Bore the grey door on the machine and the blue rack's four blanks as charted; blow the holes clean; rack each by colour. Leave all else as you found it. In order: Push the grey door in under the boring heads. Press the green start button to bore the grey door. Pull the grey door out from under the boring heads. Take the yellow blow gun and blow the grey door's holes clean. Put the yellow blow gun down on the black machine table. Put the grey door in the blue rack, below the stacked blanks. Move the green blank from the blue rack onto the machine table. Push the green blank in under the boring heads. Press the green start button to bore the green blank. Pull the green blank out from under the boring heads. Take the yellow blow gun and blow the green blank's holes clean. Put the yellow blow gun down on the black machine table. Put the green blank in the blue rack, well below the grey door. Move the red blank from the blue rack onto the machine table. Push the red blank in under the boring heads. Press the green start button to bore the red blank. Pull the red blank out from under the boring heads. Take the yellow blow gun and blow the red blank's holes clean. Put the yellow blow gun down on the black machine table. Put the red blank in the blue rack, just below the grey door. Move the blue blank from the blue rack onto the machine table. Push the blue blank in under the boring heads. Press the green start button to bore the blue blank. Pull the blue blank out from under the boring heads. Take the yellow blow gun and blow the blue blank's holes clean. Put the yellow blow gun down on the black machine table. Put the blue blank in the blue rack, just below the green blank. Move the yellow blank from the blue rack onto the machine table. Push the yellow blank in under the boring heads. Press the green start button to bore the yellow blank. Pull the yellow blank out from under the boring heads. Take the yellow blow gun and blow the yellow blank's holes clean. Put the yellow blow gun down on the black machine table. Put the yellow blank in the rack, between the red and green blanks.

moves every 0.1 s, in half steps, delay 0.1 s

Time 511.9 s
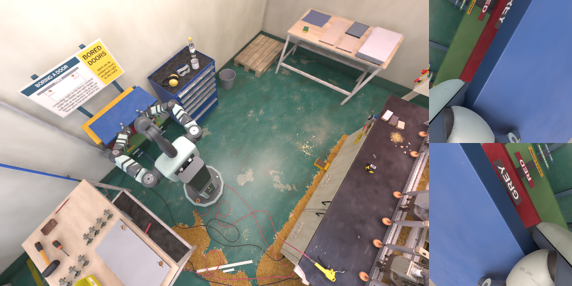C566 R293785462414486550489599510014t513527602i517554605m503554605r489554603e399737434 L264784430437487576511401492013t513472602i518446605m503446604r489447603e311733332

R499494498503500505500t504530485i499472487m501483493 L502500496506500505500t504471485i498527487m500516494
R500490497506500508500t504530484 L502494496507500507500
R500480497507500510500 L502484496511500509500m501515494
R505470494507500513500 L507474493511500509500
R516458484 L518462484513500508500
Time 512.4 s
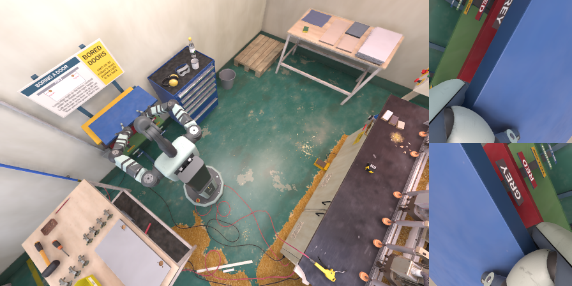C566 R293785462415483549488598512012t513529602i517554605m503554605r489553602e399737434 L264783430437484576514401491012t514471602i517446605m503446605r489447602e311733331

R534458468504500509500 L535458470
R552468453 L552464456
R562478446 L562472449509500506500
R564484445 L562480446
R563490443t503529485i499471486m501482492 L562486446t502472485m501516492
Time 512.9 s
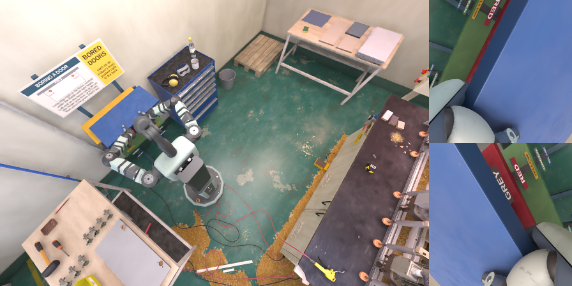C566 R304779453415481549486598514013t513529602i517554605m503554605r489554602e407731439 L275778420437482576516402489012t514471602i517445605m503446605r489447602e308726323

R563494443 L562490446
R561492444 L562488446
R559490448 L560486450
R549492455 L551486458t503473486i499528486r501510496
R537494466 L538488470
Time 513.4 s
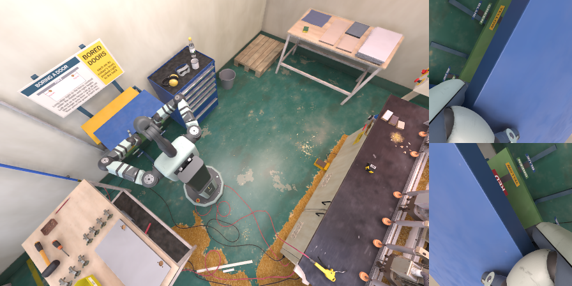C566 R318778440415481549486598514013t513529602i518554606m504554606r489554602e414730442 L289777407437482576515402489012t513470602i517445605m505446605r489447602e306723315

R520494480 L521490485
L510492493
R504494495
hold
hold
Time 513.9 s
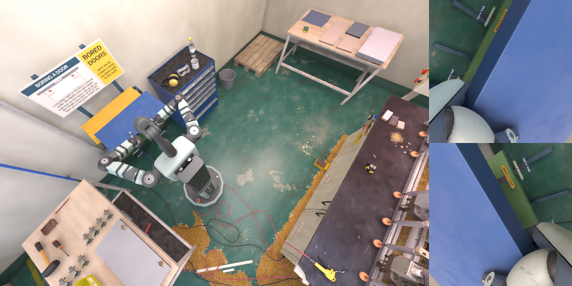C566 R323779436415481549485598514012t513529602i517554606m504554606r489553602e414731442 L293778403437482575515402489012t513471602i518445605m505446605r489447602e306723315

B499499502
B496494507
Rt502528485m500482491 Lt503474487m499517492 B491488515
L509488499507502507500 B487481523
B483474530
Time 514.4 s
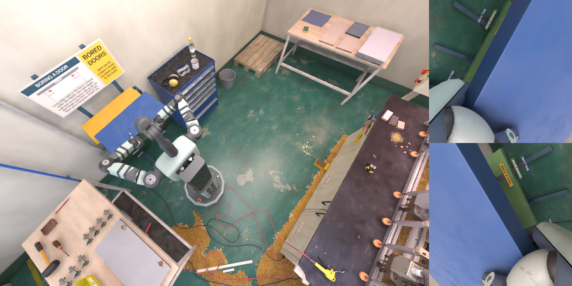C566 R322779434414481547485598513012t513529602i517554606m504554605r489553602e414731443 L294778401435482574515402489012t513471602i518445605m504446605r489447602e309723313

B479468537
B475463543
R508492497 B472458549
B470454554
Lt502475488i499529486r502511495 B468449560
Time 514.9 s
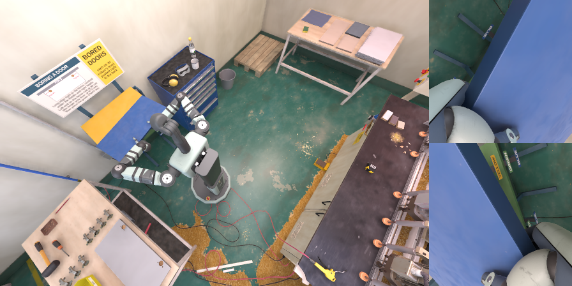C566 R329778424407480532483598511012t513529602i517554606m504554605r489553602e417731447 L307777386424482562518402492012t513471602i518445605m502446605r489447602e332723303

Rt503527486i499471485r501490496 B466446563
B465444565
B463442569
Lr500509496 B463441569
B462440570
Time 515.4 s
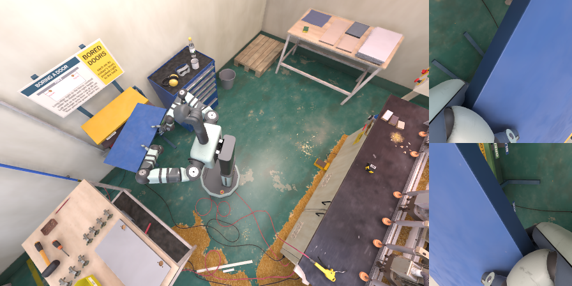C566 R341778411402480508481598506012t513529602i517554605m504554605r489553602e420731455 L328777369411482542519402497012t513471602i516445605m501446605r490447602e372723295

B463440569
R506492501499500506500 B464443567
B465444566
B466447563
B468449559
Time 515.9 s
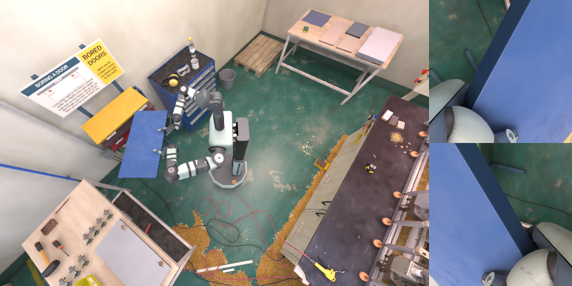C566 R356778402403481483480598501012t513529602i517554605m504554605r489553602e421731464 L354777357403482517519402502012t512470602i516445605m501446605r489447601e416724297

Rt502527487 Lm503518491 B470454554
B473459548
B476463544
B480470536
B484476528
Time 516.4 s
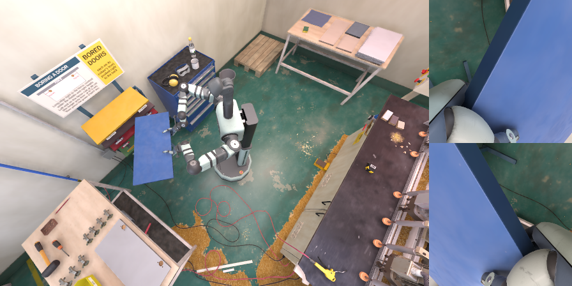C566 R368778397408481465480598497013t513529602i517554605m504554605r489553602e420731471 L375777354402482499518402506013t513471602i516445605m505446605r489447601e449724307

B488482522
R507492495 B492488515
hold
hold
hold
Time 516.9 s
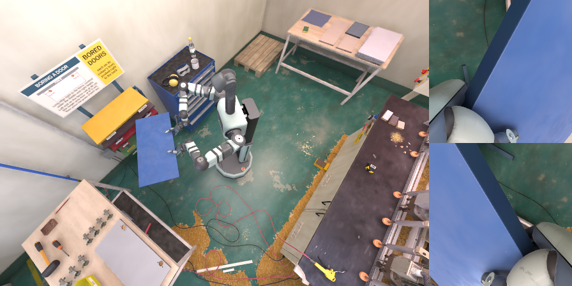C566 R372778397410481460481598496013t513529602i517554605m504554605r489553602e420731473 L381777353402482493518402507013t513471602i516445605m505446605r489447601e460724311

hold
hold
Rt502526487m500482491r502489496
hold
hold
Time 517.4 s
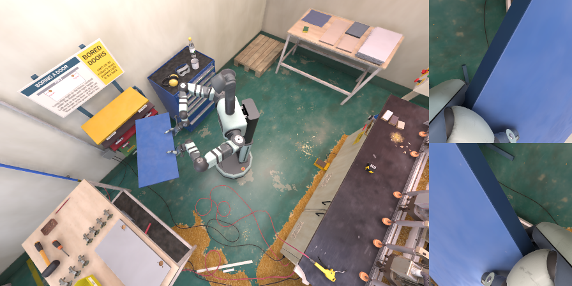C566 R371779396410481460481598496013t513529602i517554605m504554605r489553602e420731473 L381777353402482493518402506013t513471602i516445605m505446605r489447601e460723311

hold
R507508500500500500500 L507508503500500500500
R510528500 L510528503500500503500
R513558501496500505500 L511558505
R513578501 L512578506501502512500t503475488i500530485m499518490
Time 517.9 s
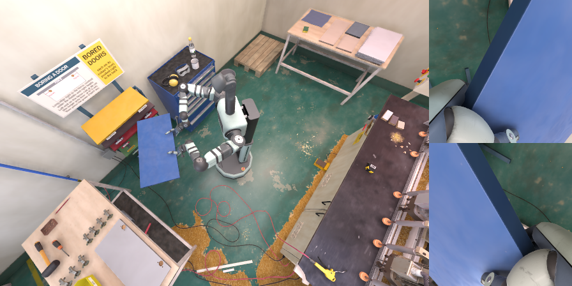C566 R372784396410483460483598498012t513528602i517553605m504554605r490553602e419732473 L381783353402484493515401507012t513471602i516445605m505446605r489447601e459725312

R516596501496498508500 L516596508501502512500
R516598501e489510439 L517598507501502512500
R516594501494500509500e490510417 L517592507502502513500m505517492
R513584501 L515582507
R510560500496498508500 L510560507503502510500
